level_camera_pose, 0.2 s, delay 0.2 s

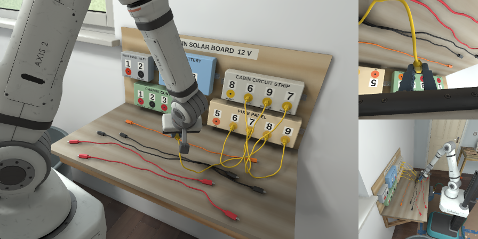R 16 407 649, -10 77 63, -99 0 -15, 15. Camera 547, 3 48 88, 100 -6 0
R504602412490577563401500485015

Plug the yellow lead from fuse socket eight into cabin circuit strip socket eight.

R518591397498577564400500498000
